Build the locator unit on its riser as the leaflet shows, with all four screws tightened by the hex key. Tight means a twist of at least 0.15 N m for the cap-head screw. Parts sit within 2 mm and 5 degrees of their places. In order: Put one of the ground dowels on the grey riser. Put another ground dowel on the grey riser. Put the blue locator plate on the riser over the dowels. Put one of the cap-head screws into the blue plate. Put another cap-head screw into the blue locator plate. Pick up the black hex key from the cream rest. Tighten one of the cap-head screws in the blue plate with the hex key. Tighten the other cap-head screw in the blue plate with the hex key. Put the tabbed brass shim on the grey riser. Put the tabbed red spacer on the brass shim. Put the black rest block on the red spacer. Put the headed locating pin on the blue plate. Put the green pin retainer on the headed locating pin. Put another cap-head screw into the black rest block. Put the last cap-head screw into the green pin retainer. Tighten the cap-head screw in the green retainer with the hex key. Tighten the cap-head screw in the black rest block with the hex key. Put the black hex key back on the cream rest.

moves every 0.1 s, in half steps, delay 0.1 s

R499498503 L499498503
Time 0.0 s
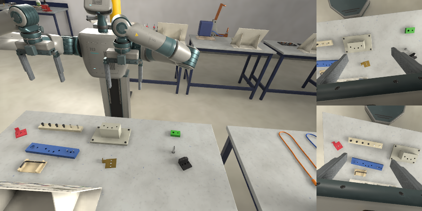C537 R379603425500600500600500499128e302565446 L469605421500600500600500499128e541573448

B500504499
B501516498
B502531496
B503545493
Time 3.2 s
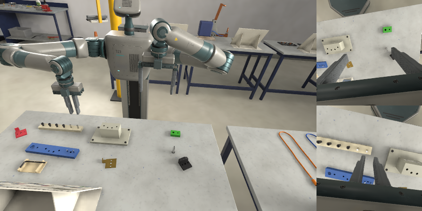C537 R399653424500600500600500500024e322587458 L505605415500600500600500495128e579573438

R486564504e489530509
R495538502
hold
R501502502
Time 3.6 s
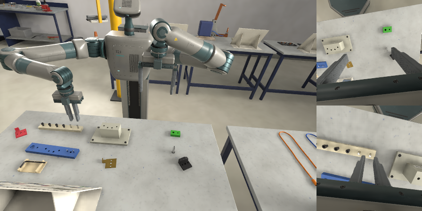C537 R397663425500600500600500501024e319593460 L505605415500600500600500495128e579573438

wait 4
R501496502
R502496504
hold
hold
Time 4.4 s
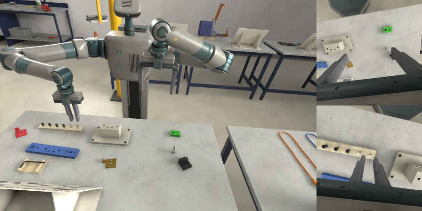C537 R397663425500600500600500501024e319593460 L505605415500600500600500495128e579573438

hold
R503518501
R504538498
R504554498
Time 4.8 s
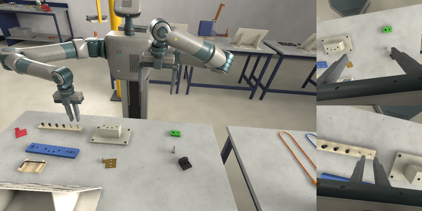C537 R397665425500600500600500501024e320593460 L505605415500600500600500495128e579573438

R503556501
R501548502499500498500
R502536504
R501520502
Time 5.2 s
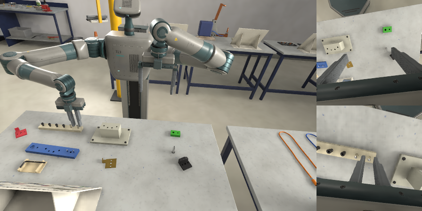C537 R397674424500600500600500501024e320599459 L505605415500600500600500495128e579573438

hold
hold
hold
R501498502500500500476
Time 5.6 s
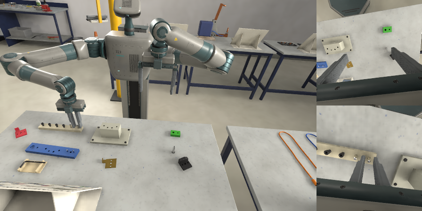C537 R397676424501600500600499501024e320600460 L505605415500600500600500495128e579573438

hold
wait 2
R501494502 L503500503
R501478502 L513514510e518498512
R504454500 L528530518e539494529
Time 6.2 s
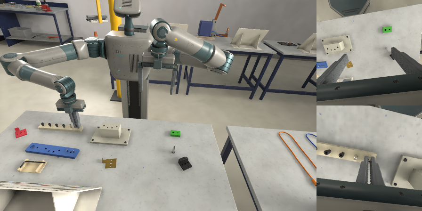C537 R397676424501600500600499501007e320600459 L505605415500600500600500495128e579573438

R522430495 L549552531e566490552
R546416491 L564570542e580492568
R575416482501498502500 L575582548e587510574
R599428477 L579588551e584530572
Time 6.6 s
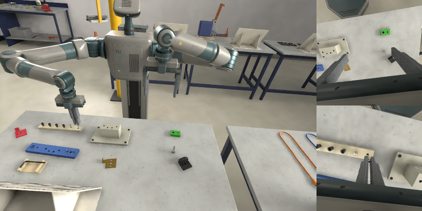C537 R400666423501600500600499501007e322595457 L512613419500600500600500495128e588572446

R614442470 L575584548e576550565
R620452470500498500500 L568578545e566550561
R622456469 L554562538
R620458470497496499500 L539544529
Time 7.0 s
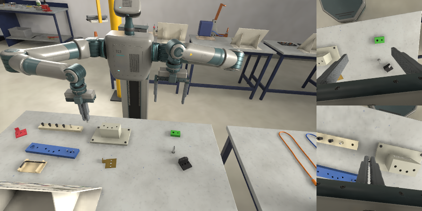C537 R418656419500600501600500502007e337589445 L524627426500600500600500495128e601578458

R614464472 L521524519
R604476474e601480452
R577496482
R549510487
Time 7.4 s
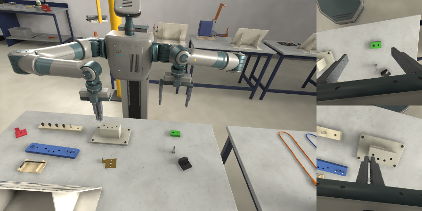C537 R437650414500600500600500503007e355585434 L530633430500600500600500495128e606582463

R523512497
R508508499 L496496502
R501502502
hold
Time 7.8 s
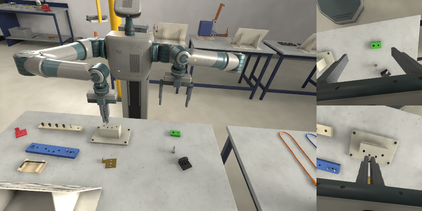C537 R444651412500600500600500503007e361585432 L530633430500600500600500495128e606582463

hold
hold
hold
R496498502 L497496503
R495498502 L496496506
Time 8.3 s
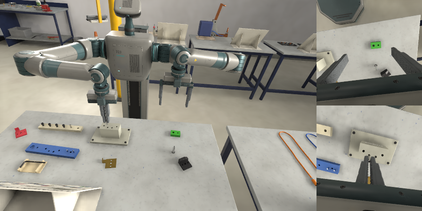C537 R444652412500600500600500504007e361585432 L530633430500600500600500495128e606582463

hold
L497496503
hold
hold
hold
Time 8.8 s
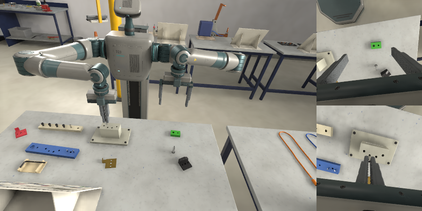C537 R444652412500600500600500504007e361585432 L529633430500600500600500495128e606582463

R499512503
R499524503
R499532503
R499528503
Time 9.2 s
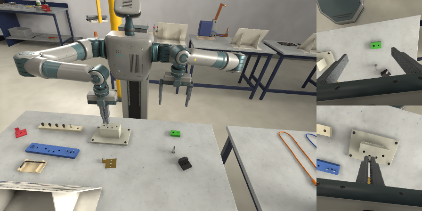C537 R444654412500600500600500504007e361586432 L529633430500600500600500495128e606582463

R499524503
R499520503
R499518503
R499518503
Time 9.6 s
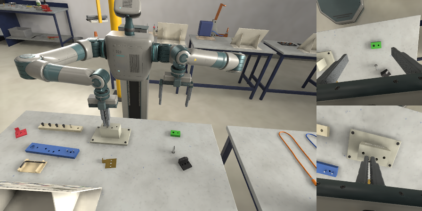C537 R444658412500600499600500504007e361589431 L529633430500600500600500495128e606582463

R499512503502500499500
hold
hold
R499500503500500500518
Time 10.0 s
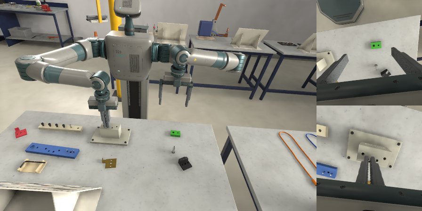C537 R444660412500600500600500504007e361591431 L529633430500600500600500495128e606582463

hold
hold
hold
R496494502
R496476502
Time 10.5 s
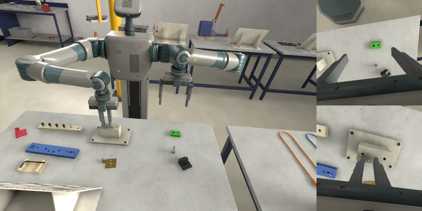C537 R444661412500600500600500504025e361591431 L530633430500600500600500495128e606582463

R495454502500502500500
R481428506500510500500
R462416512500518500500
R426434519500526500500
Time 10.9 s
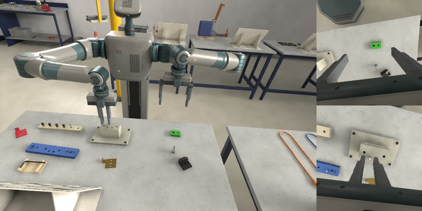C537 R442653412500600500600500501025e360587432 L530633430500600500600500495128e606582463

R396464526500532500500
R376498530502538499500e391498561
R370518533500542500500
R372530532500544500500
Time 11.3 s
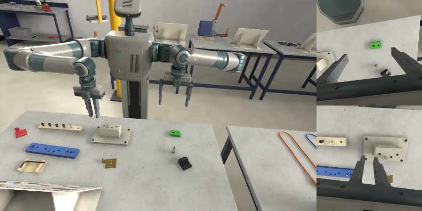C537 R426647416500600500598500482025e347583439 L529633430500600500600500495128e606581463

R375536533501544502500
R375538533503542501500
R375540533503540501500
R382542530500534500500
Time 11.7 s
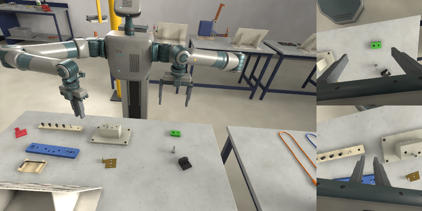C537 R405653421500600500591500458025e328587452 L529633430500600500600500495128e606581463

R398544527500528500500e430524579
R427544519500518500500
R455538513501512502500
R479526507
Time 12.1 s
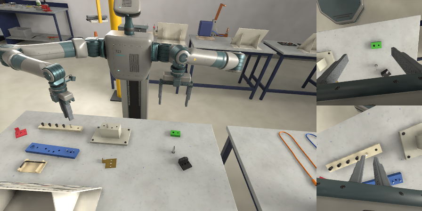C537 R389661424501600500583499444025e315591466 L529633430500600500600500495128e606581463

R493512503
hold
hold
hold
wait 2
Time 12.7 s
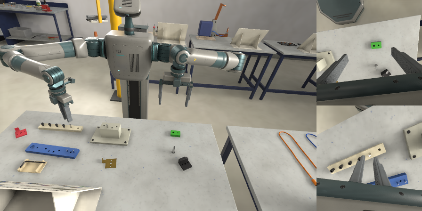C537 R387663425500600500582500443025e314593467 L529633430500600500600500495128e606581463

R503498501
hold
hold
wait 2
R501518502
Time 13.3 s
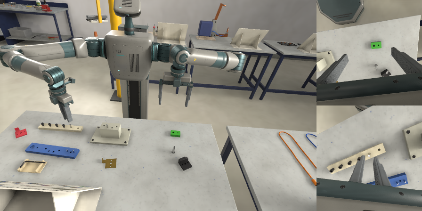C537 R387663425500600500582500443025e314593467 L529633430500600500600500495128e606581463

R501540502
R499556503
R499556503
R499546503
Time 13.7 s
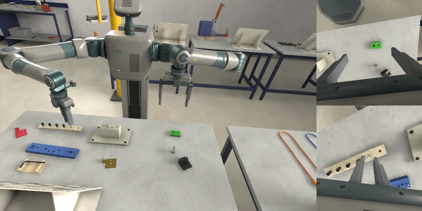C537 R387670425500600501582501443025e314596467 L529633430500600500600500495128e606581463

R501536502
R501520502
R501510502
hold
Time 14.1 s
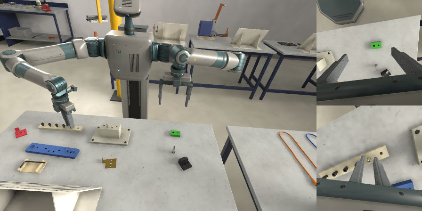C537 R387676425500600501582500443025e314599467 L529633430500600500600500495128e606581463

hold
hold
R499498503500500500475
hold
hold
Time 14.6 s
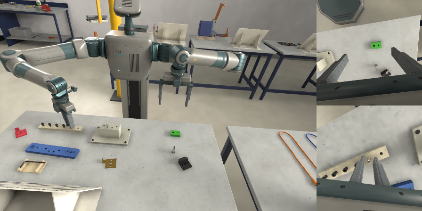C537 R387676425500600500582500443010e314599467 L529633430500600500600500495128e606581463

hold
R501494502
R501478502
R503454501499502498500
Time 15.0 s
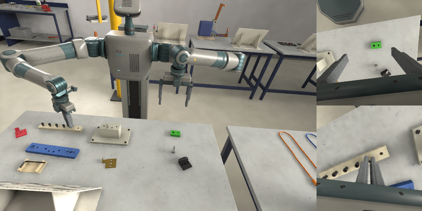C537 R387676425500600501582500443007e314599467 L529633430500600500600500495128e606581463

R512426497497506499500e507460491 Le499502498
R526406495500512500500
R554402489500518500500
R582412484500524500500
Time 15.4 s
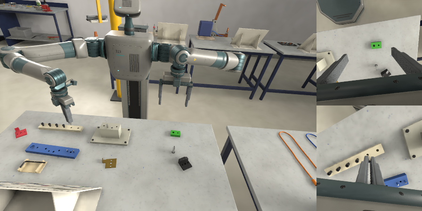C537 R390664424500600500580499440007e314594466 L529633430500600500600500495128e606581463

R605430480500528500500
R617446477500530500500
R623458477500532500500e601464412
R625464476500532500500
